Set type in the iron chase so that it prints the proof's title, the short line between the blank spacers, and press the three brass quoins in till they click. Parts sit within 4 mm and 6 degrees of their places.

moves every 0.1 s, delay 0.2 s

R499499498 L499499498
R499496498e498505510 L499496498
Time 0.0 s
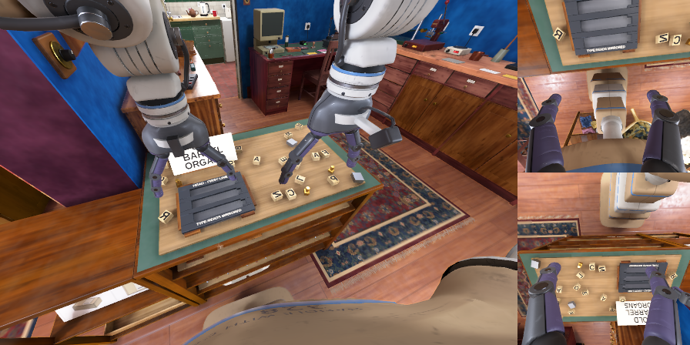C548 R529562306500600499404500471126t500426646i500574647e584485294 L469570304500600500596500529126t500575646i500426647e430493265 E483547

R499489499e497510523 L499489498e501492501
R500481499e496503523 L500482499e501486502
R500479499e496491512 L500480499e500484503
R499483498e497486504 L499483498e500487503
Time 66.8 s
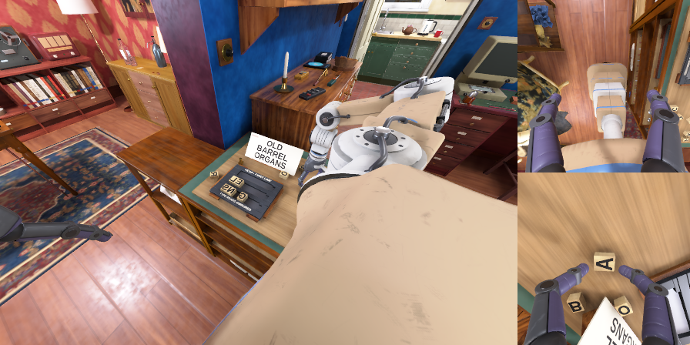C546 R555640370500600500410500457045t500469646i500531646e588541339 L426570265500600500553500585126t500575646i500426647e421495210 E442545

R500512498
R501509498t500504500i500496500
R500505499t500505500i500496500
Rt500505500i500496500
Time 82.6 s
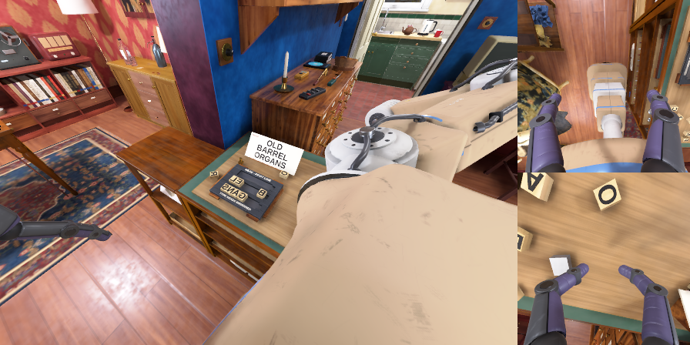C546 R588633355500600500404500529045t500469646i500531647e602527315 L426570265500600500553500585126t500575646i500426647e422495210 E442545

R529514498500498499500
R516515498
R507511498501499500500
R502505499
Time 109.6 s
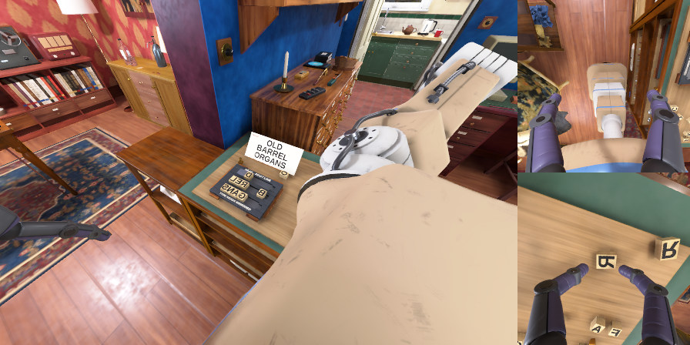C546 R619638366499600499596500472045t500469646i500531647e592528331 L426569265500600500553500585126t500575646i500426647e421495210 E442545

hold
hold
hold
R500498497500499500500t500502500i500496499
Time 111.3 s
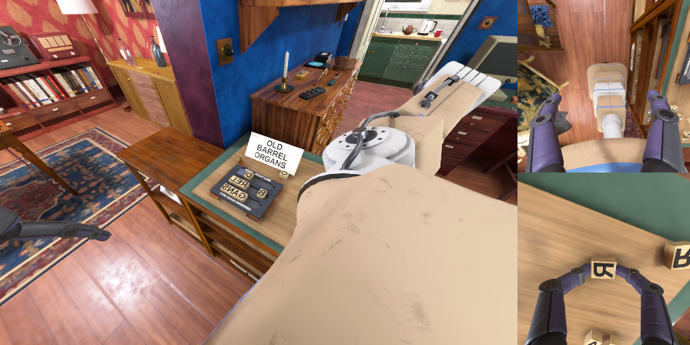C546 R620646365500600500596500474032t500475646i500523646e593534333 L426570265500600500553500585126t500575646i500426647e422495210 E442545

R499485498
R495475498500502500500
R489468497500505500500e501474491
R478471496500509500500
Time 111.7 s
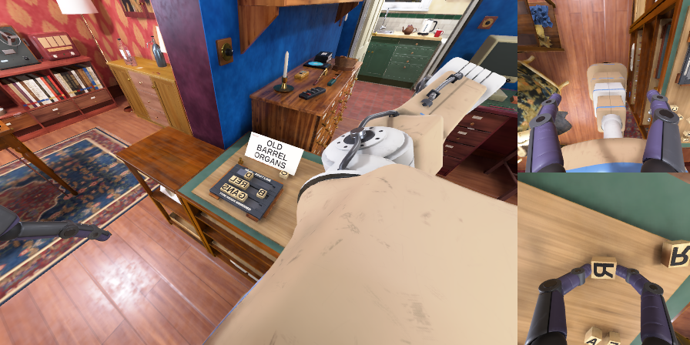C546 R619643365500600500596500474031t500476645i500523646e592531332 L426569265500600500553500585126t500575646i500426647e421495210 E442545

R467480495500513500500
R454490494500519501500
R444496494500523501500
R434498492500527501500
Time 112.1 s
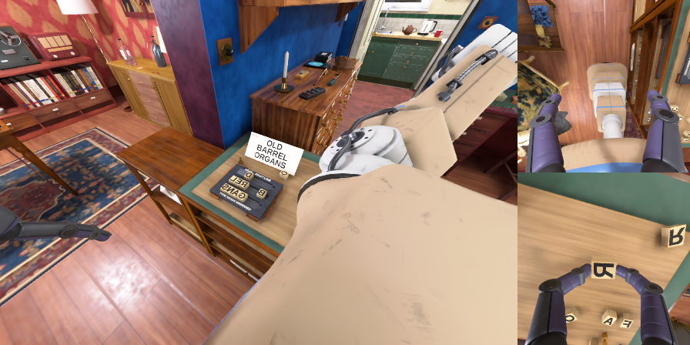C546 R611633364500600500593500462031t500476645i500523646e593520328 L426569265500600500553500585126t500575646i500426647e421495210 E442545

R429498491500529500500e500505503
R428498491500530500500
R428499491500531501500
R426499490499531501500
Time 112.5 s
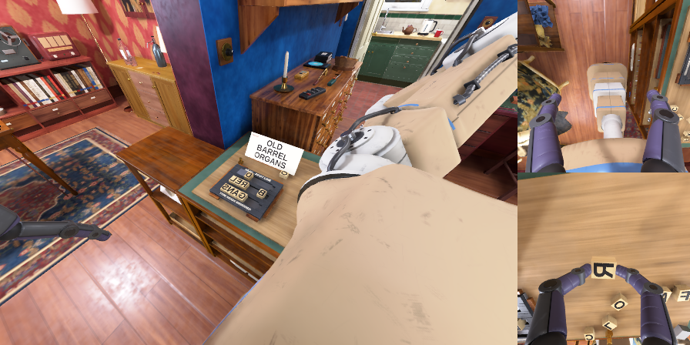C546 R585632362500600500572500431031t500476645i500523646e593518327 L426570265500600500553500585126t500575646i500426647e422495210 E442545

R427499491499531501500
R428499491500531501500
R426498491500532501500
R426498490500531501500
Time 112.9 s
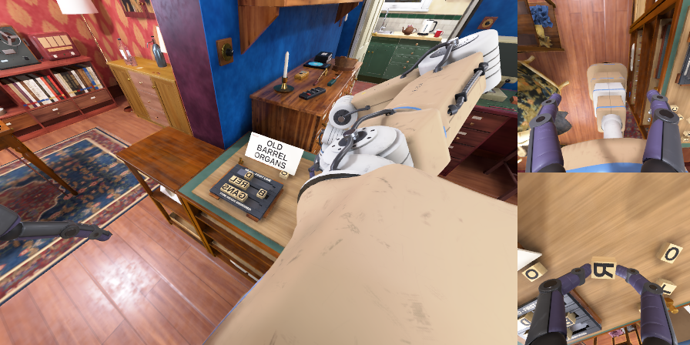C546 R555632359500600500537500407031t500476645i500523646e588525336 L426570265500600500553500585126t500575646i500426647e422495210 E442545

R427499490500531500500
R427499491500531500500
R430499491499530500500e436533526
R439499491500526500500e440518518
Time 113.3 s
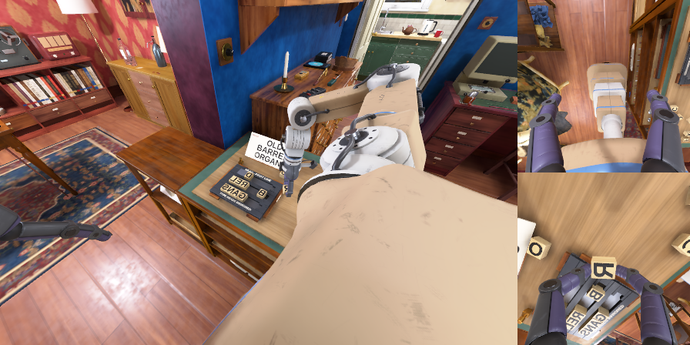C546 R525632355500600500494500400031t500476645i500523646e572540351 L426570265500600500553500585126t500575646i500426647e422495210 E442545

R449498493501522500500e446505512
R462504493500517500500e458500507
R473509495500512501500e470501503
R485510497500507501500e483502501
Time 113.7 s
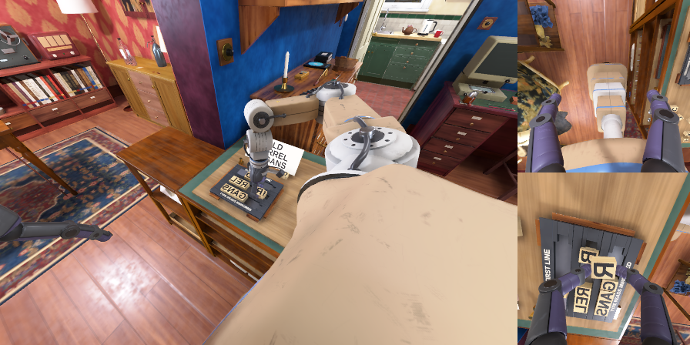C546 R499633353500600500458500409031t500476645i500523646e548549359 L426570265500600500553500585126t500575646i500426647e422495210 E442545

R493509498e490503500
R498504499e496502500
hold
hold
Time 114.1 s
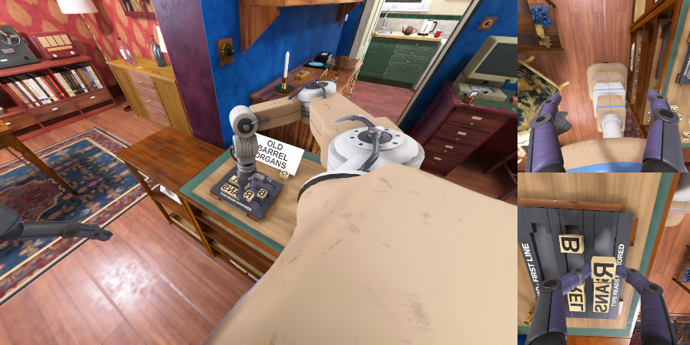C546 R491637352500600500447500415031t500476645i500523646e539550360 L427570265500600500553500585126t500575646i500426647e423494210 E442545

hold
R500505499500501500500
R500510499
R501512499e495500500
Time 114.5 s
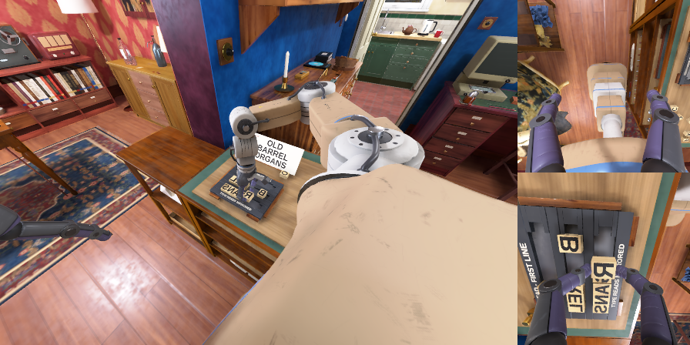C546 R490637352500600500447500415031t500476645i500523646e539550360 L426569265500600500553500585126t500575646i500426647e422494210 E442545

R500510498
R498507500
R498504500
R499501500
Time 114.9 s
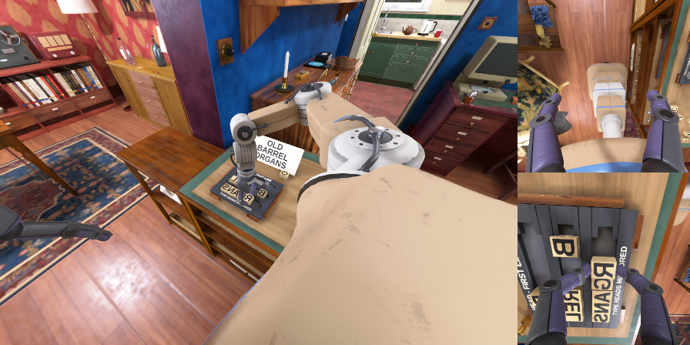C546 R490643352500600500447500415031t500476645i500523646e538550360 L426569265500600500553500585126t500575646i500426647e422494210 E442545

R500499499
R500499499
hold
Rt500509498i500486496
R500500499t500503499i500495499
Rt500499500i500501500
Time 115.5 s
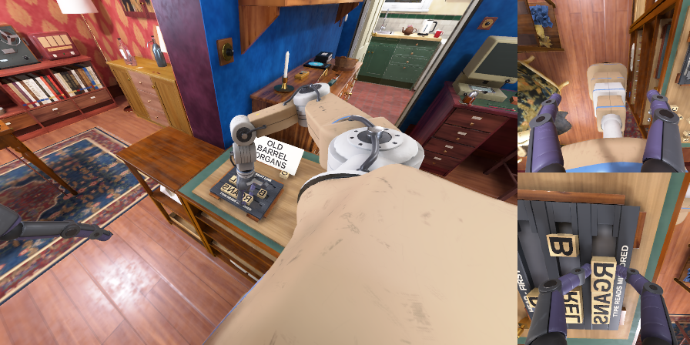C546 R490644353500600500447500415031t500475645i500523646e537551360 L426569265500600500553500585126t500575646i500426647e422494210 E442545

Rt500497500i500503500
Rt500497500i500504500
R500499499
R501497499
R501493499t500498500
R502487499501499500500t500498500i500504500
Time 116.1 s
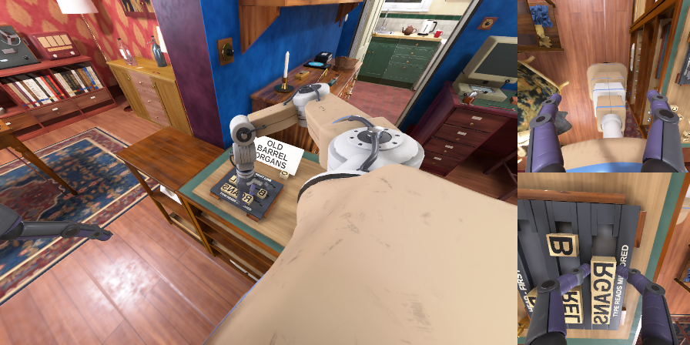C546 R489644353500600500447500415036t500473645i500525646e537551360 L426570265500600500553500585126t500575646i500426647e422494210 E442545

R506479503501494500500
R512475509500487500500t500498501i500503501e513484501
R520481517500478500500e521484500
R528489525500469500500
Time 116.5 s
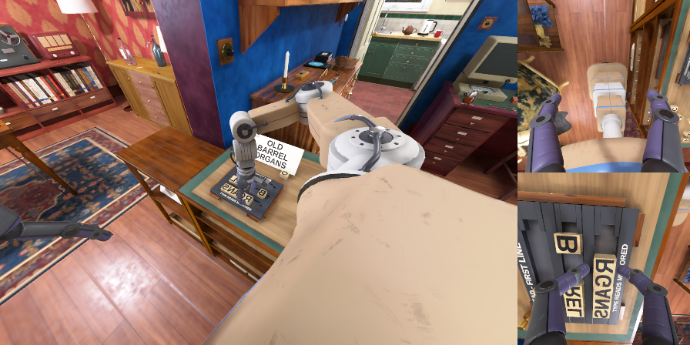C546 R491639353500600501449501414042t500470645i500529646e539549360 L426569265500600500553500585126t500575646i500426647e423494210 E442545

R538496533500459499500
R546498540500450499500
R551498544501444499500
R551498544501443500500
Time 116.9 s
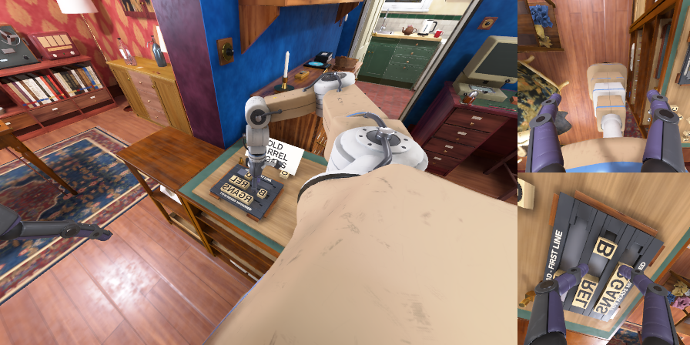C546 R501634363499600500488500401045t500469646i500531647e550544359 L426569265500600500553500585126t500575646i500426647e423494210 E442545

R546498540501449500500
R539500534501456500500
R529505526501466499500
R521511518501475499500
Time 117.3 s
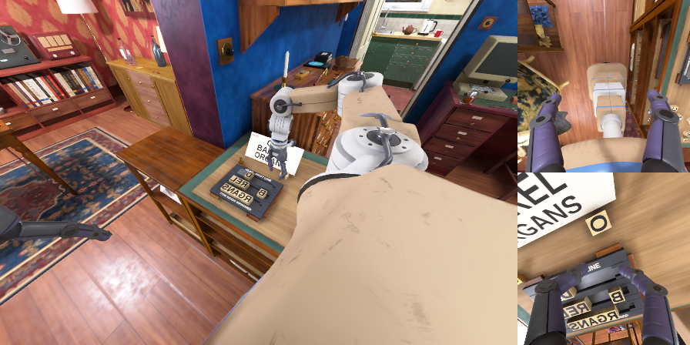C546 R521634381499600499559500420045t500469646i500531647e563543355 L426569265500600500553500585126t500575646i500426647e422494210 E442545

R512512509501485500500
R506509503501493500500
R502504500
hold
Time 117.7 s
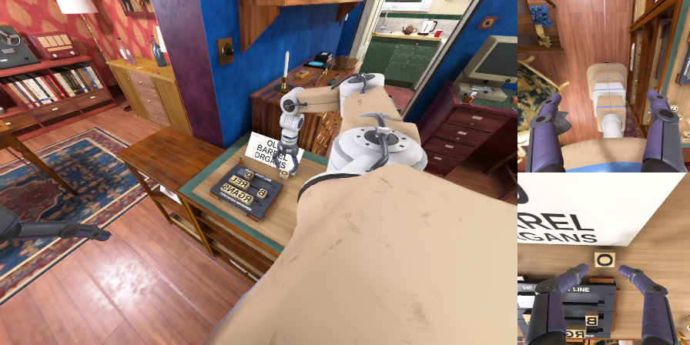C546 R531638390500600499585500447045t500469646i500531647e564544355 L426569265500600500553500585126t500575646i500426647e422494210 E442545

hold
hold
hold
R500505498t500502500i500498500
R500511497i500499500
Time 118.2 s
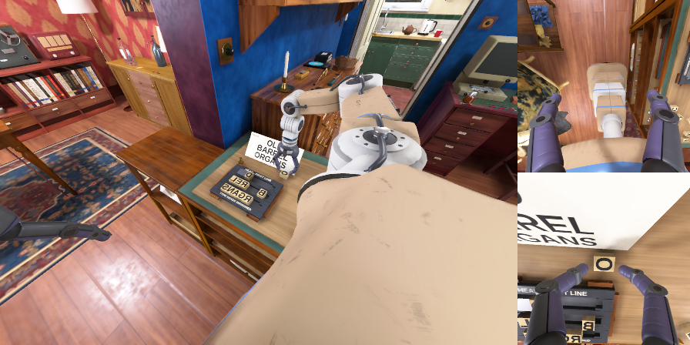C546 R531640390500600499586500449045t500469646i500531647e563544355 L426569265500600500553500585126t500575646i500426647e422494210 E442545

R500511497t500501500
R500509498t500506500i500495500
R500505499
Rt500506500i500495500
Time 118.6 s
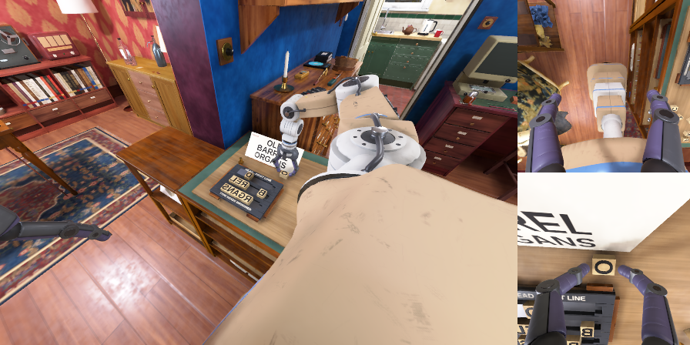C546 R531644390500600499586500448043t500470646i500530647e562545356 L426569265500600500553500585126t500575646i500426647e422494210 E442545

Rt500506500i500495500
Rt500504499i500494499
Rt500508497i500487496
Rt500513495i500480493
Ri500480493
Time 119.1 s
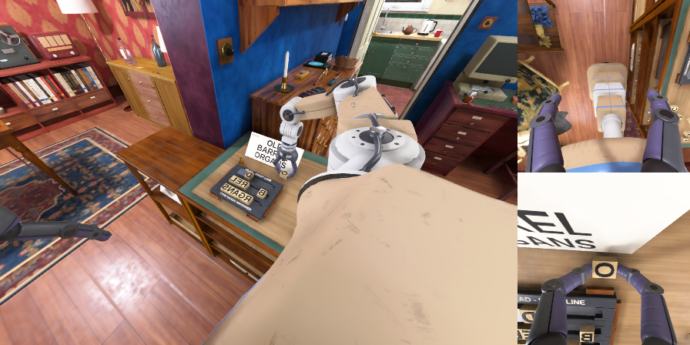C546 R531645390500600499586500448033t500476647i500526647e562546356 L426569265500600500553500585126t500575646i500426647e422494210 E442545

R500493498t500514495i500479493
R500486497501501500500
R497476495501504500500
R493470490500509500500
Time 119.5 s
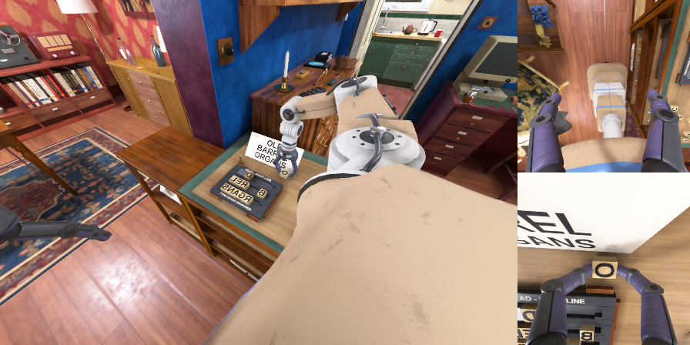C546 R531644390500600500586500448031t500477646i500525647e562546356 L426569265500600500553500585126t500575646i500426647e422494210 E442545

R486474481499519500500
R479484473499528500500
R470491463500539500500
R464496455500548500500
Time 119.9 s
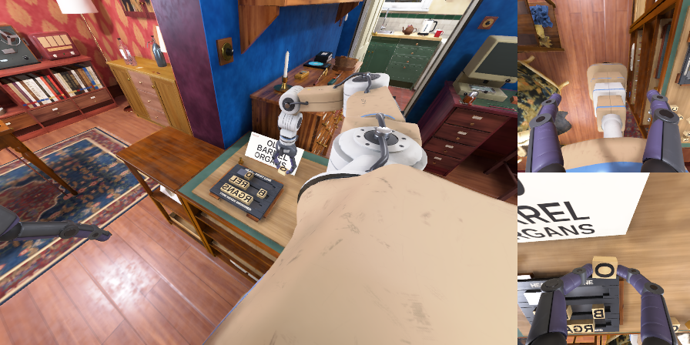C546 R527635385500600500574500433031t500477646i500525647e565543354 L426569265500600500553500585126t500575646i500426647e422494210 E442545

R459498449499554501500
R458499447499556501500e470501511
R461499450499553501500
R466498456499547500500
